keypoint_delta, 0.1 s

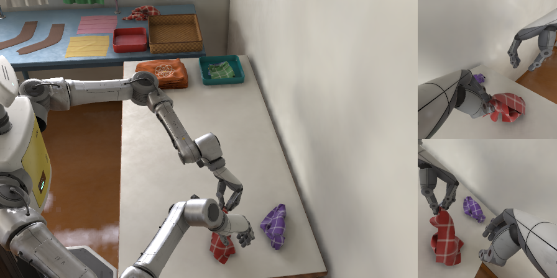R 99 1145 777, 0 100 0, 94 0 33, 29, tips 15 28 134, 25 74 136, 6 74 135, -11 74 131. L 81 1189 933, -16 86 -49, -95 0 31, 0, tips 17 -42 135, 24 -52 135, 6 -50 135, -11 -51 131. Base. Camera 1288, 1 68 74, 100 -2 0

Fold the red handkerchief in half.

R495495502495500499504500502t500500500i500500500m500500500r500500500 L490475498509511515509511517t503473489i497513494m500507496r500500500 B500500500
